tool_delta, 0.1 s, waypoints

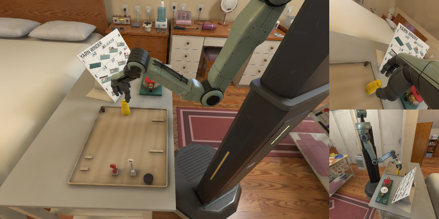R -178 500 590, 0 100 0, -69 0 73, 50, tips 19 22 149, 31 91 150, 8 90 150, -13 49 79. Base. Camera 630, 4 70 71, 100 -5 0

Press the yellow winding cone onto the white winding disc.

R499499541499499500501t500500500i500500500m500500500r500500499 B500500500
